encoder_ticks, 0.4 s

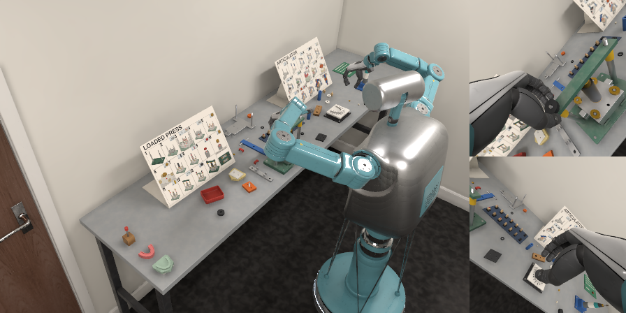R joints 128 82 -87 124 86 -87 42, 427 -352 297, 0 0 -100, 100 0 0, 28, tips 15 25 124, 23 69 125, 7 68 126. L joints 120 36 -102 111 73 -69 69, 522 99 212, -1 0 -100, -98 21 1, 32, tips 16 -24 124, 24 -71 125, 6 -71 125. Torso joints 286. Base. Camera -364 1402 1388, 51 -57 -64, -75 -66 0
3499,2977,1057,3462,3031,1061,2531,28,15,25,124,23,69,125,7,68,126,3410,2452,889,3312,2875,1266,2829,32,16,-24,124,24,-71,125,6,-71,125,286,0,0,2048

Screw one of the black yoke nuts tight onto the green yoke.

3499,2977,1057,3462,3031,1062,2531,28,15,26,124,23,69,125,7,68,126,3428,2257,865,3185,2932,945,3369,33,15,-23,124,24,-71,125,6,-71,125,286,0,0,2048
